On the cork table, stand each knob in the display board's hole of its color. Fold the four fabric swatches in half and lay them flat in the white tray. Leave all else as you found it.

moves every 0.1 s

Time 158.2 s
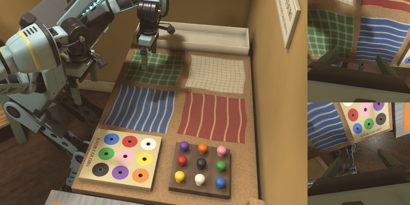C542 R447678454500600500471500404110e381634415 L497696525500600501472501404110e508653600

hold
B502502504
B509508515
B517515529
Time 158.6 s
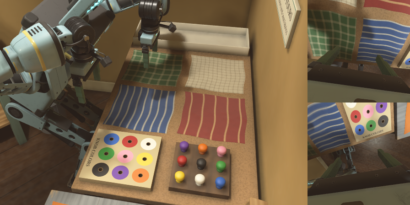C542 R452678457500600500474500403110e385634416 L500696529500600501475501403110e508653603

B524522542
B530528553
B533532560
B535535563
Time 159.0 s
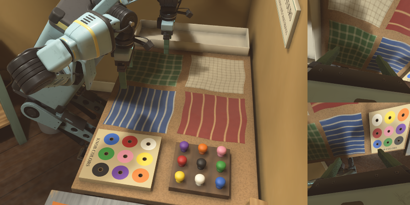C542 R483678478500600500490500400110e420634425 L518696557500600501492501400110e514653628

B535535564
B533532560
B529528553
B524523544
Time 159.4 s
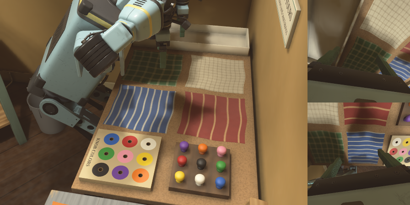C542 R511678505500600499508499400110e460634443 L532696590500600500509500400110e515653660

B518516532
B510509518
hold
hold
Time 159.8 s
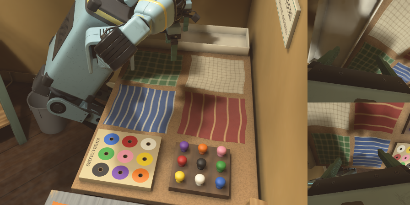C542 R518678513500600499513499401110e473634451 L534696598500600500514500401110e513653671

hold
hold
hold
hold
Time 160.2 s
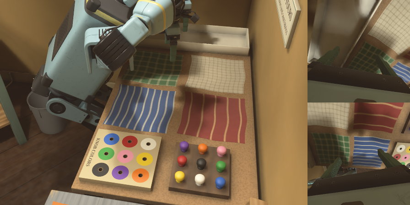C542 R517678513500600500513500401110e473634450 L534696598500600501514501401110e513653670

hold
R500502496
R501503492500501500496
R502505486500502500500
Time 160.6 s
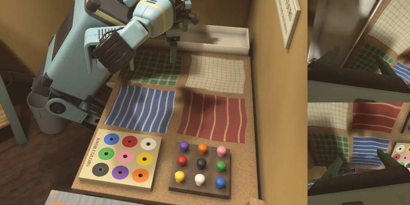C542 R518679510500600500512500401106e473636449 L534696598500600501514501401110e513653670

R503508480500502500495
R504511474500503500500
R505513469500504500494
R505514465500504500500
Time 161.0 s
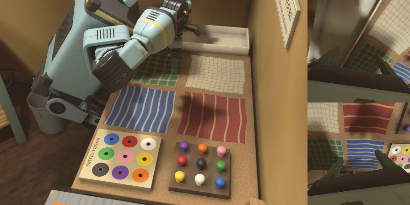C542 R519684498500600500506500400095e472648442 L534696598500600501514501401110e513653670

R505514462500504500495e497544482
R505515461499504500500e497544485
R505515463499504500495e499545488
R504511472499503499500e499534493
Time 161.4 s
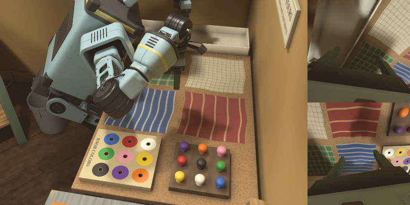C542 R522691482500600501500501400085e471668435 L534696598500600501514501401110e513653670

R504508481499502500500e496518496
R503506484e490503498
R502506484499501500500e482492499
R502507481500502500495e475482501
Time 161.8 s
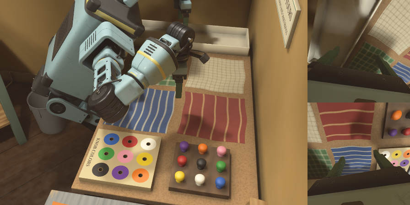C542 R523693476500600500499500400085e467671434 L534696598500600501514501401110e513653670

R503510474500503500500e467473504
R505513466500504500494e467472506
R505515462500505499500
R506515462500505499495
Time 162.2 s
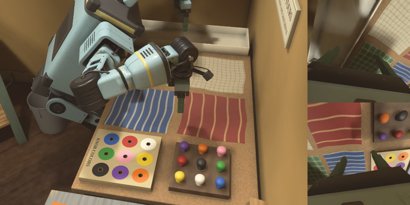C542 R525700459500600500492500400069e454661436 L534696598500600500514501401110e513653670

R506515462500504500500
R506514463500504500495
R505513465500504499500
R505513468499504499497
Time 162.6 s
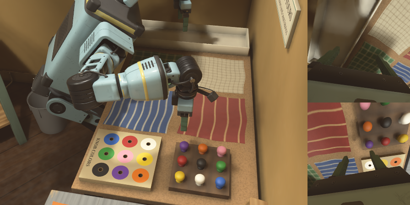C542 R527706443500600501486501401061e451660436 L534696598500600501514501401110e513653670

R504511474499503500500
R503508480500502500500
R503505486500502500500
R502504491
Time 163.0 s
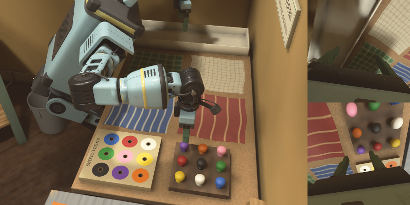C542 R528709435500600500482500402061e451661436 L534696598500600501514501401110e513653670

R501502496
hold
hold
R499503500500500500497
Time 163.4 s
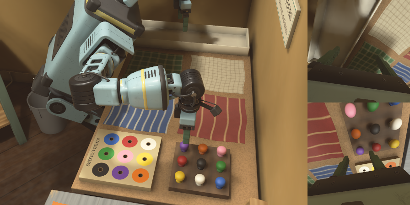C542 R528710434500600500482500402060e452661436 L534696598500600501514501401110e513653670

R499507499500500500494
R498511499
R498516499500500500496
R498521499
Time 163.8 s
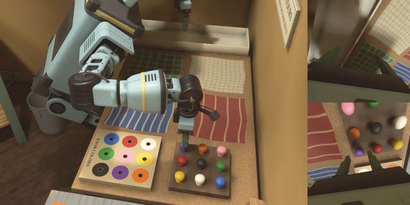C542 R527716434500600500482500402051e451661436 L534696598500600501514501401110e513653670

R499524499
R499522499
R499518500
R500513500
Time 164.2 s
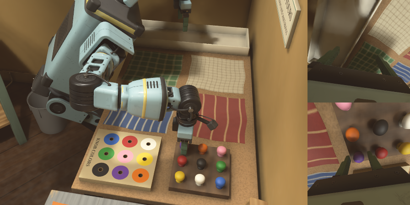C542 R527725433500600500482500402051e451661436 L534696598500600501514501401110e513653670

R500509500500500499497
R500504500500500499497
hold
R500500500
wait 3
R500500500500500500495
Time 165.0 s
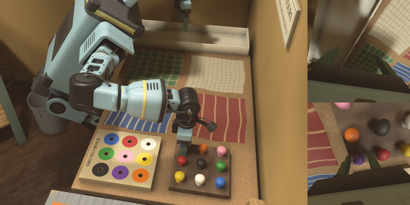C542 R527727433501600500482500402048e450661436 L534696598500600501514501401110e513653670

hold
R500500500500500500495
R500500500500500501495
hold
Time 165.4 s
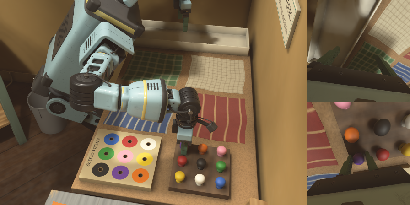C542 R527726433500600500482500402038e451661436 L534696598500600501514501401110e513653670

R500500500500500500495
hold
R500500500500500500495
hold
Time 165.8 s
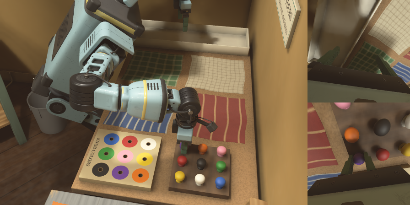C542 R527726433500600500482500402031e451661436 L534696598500600501514501401110e513653670

R500500500500500500495
hold
R500500500500500500495
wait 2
R500497500
R500492500
R500486500e498501500
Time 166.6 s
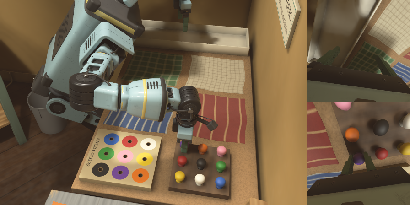C542 R527724433500600500482500402031e451661436 L534696598500600501514501401110e513653670

R499481500e497501500
R496477498
R490475495
R479481491
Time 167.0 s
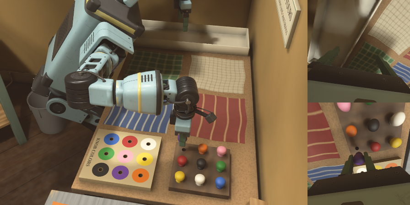C542 R524714432500600500482500402031e448660436 L534696598500600501514501401110e513653670

R469490487
R463496484
R461500483
R461502483
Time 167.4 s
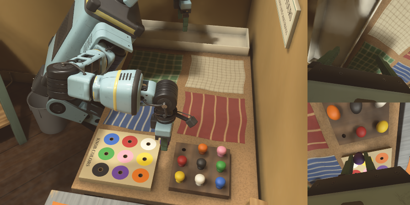C542 R507713425500600500482500402031e434655441 L534696598500600501514501401110e513653670

R462501483e469500512
R462501484
R461501483
R462501483499500500500
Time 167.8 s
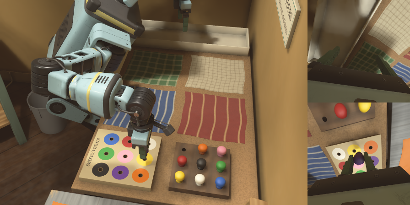C542 R490713417500600500482500402031e421655447 L534696598500600501514501401110e513653670

R463501483
R466501485
R471502487
R479505490
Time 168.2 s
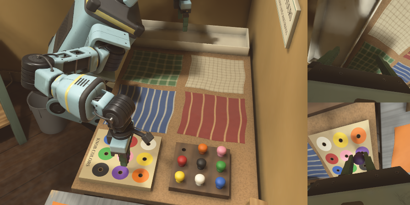C542 R476714411500600500482500402031e412655452 L534696598500600501514501401110e513653670

R486509493
R493510497
R498508499
R500504500
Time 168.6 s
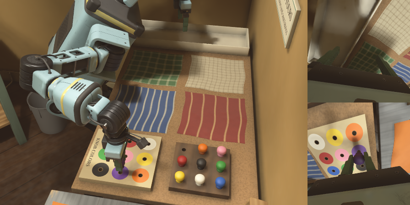C542 R473718410500600500482500402031e410657453 L534696598500600501514501401110e513653670

hold
hold
R499501500
R498502500
R498504500
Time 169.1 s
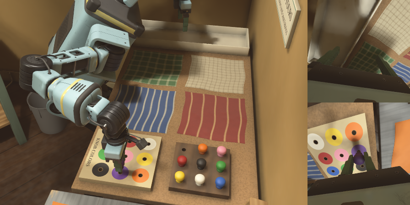C542 R473718410500600500482500402031e410657453 L534696598500600501514501401110e513653670

R498506500
R499507500
R500508500
R500509500501500500500
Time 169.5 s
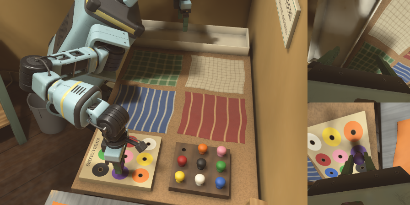C542 R472722410500600500482500402031e409658453 L534696598500600501514501401110e513653670

R500508500
R500508499
R500508499e498506499
R500506499
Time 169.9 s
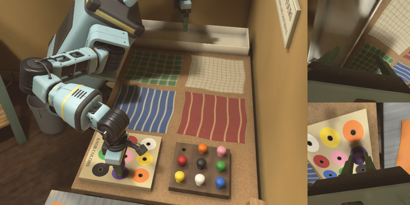C542 R472725410500600501482501402031e409660452 L534696598500600501514501401110e513653670

R500504499
hold
hold
hold
R500500499499500500519
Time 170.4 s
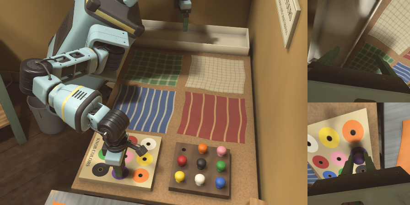C542 R472726410500600501482501402031e409660452 L534696598500600501514501401110e513653670

hold
R500500500
hold
hold
hold
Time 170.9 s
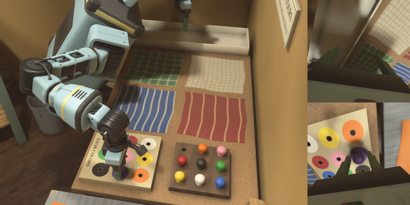C542 R472726410500600500482500402050e409660452 L534696598500600501514501401110e513653670

R500497500
R500492500
R500486500
R500481500501500500500
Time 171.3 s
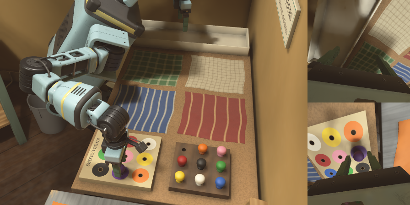C542 R472721410500600500482500402050e409659453 L534696598500600501514501401110e513653670

R503476501
R509474501
R522480503
R535489506
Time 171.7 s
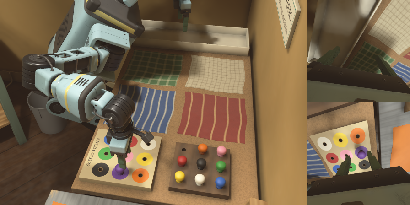C542 R479712411500600501482501402050e413655452 L534696598500600501514501401110e513653670

R543496506
R545499506
R545500507
R545500507e533506483
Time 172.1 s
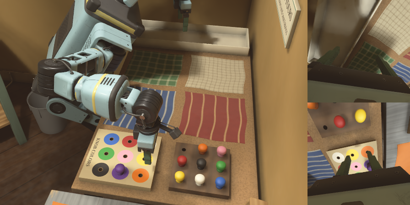C542 R499711414500600501482501402050e426654444 L534696598500600501514501401110e513653670

R545500506
R544500506
R543504506
R539510506
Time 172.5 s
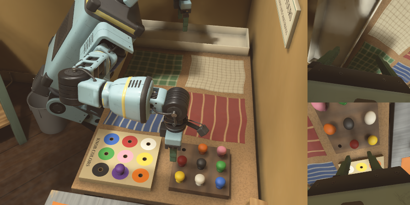C542 R519712417500600501482501402050e443658438 L534696598500600501514501401110e513653670

R526519504
R513526502
R504525501
R501521500
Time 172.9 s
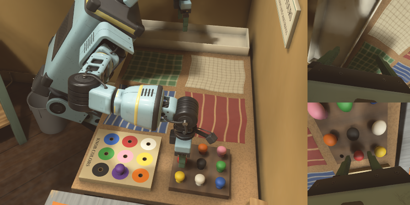C542 R524723417500600500482500402050e449662436 L534696598500600501514501401110e513653670

R500515500
R500510500
R500505500
hold
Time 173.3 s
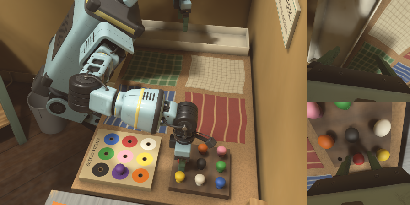C542 R524726417500600500482500402050e450662436 L534696598500600501514501401110e513653670

hold
hold
R500499500500500500495
hold
R500500500500500500495
